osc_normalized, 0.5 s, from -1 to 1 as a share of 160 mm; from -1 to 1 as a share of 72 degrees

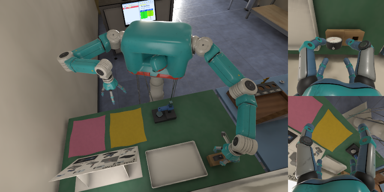R 340 -212 306, 1 0 -100, -34 94 0, 126, tips 0 -73 123, 72 0 123, 0 72 123, -72 0 123. L 527 476 142, 0 -2 -100, -94 34 -1, 67, tips 0 40 123, 40 0 123, 0 -40 123, -40 0 123. Base. Camera 784 140 980, -55 -19 -81, -24 97 -7

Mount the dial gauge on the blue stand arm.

[0.000, 0.000, 0.003, 0.000, 0.000, 0.000, -1.00, 0.000, 0.000, 0.000, 0.000, 0.000, 0.000, 0.000, 0.000, 0.000, 0.000, 0.000, 0.000, 0.009, -0.024, -0.103, 0.007, 0.002, -0.007, 0.09, 0.000, -0.033, 0.000, -0.032, 0.000, -0.003, 0.000, 0.033, 0.000, 0.030, 0.000, -0.001, 0.000, 0.000, 0.000]
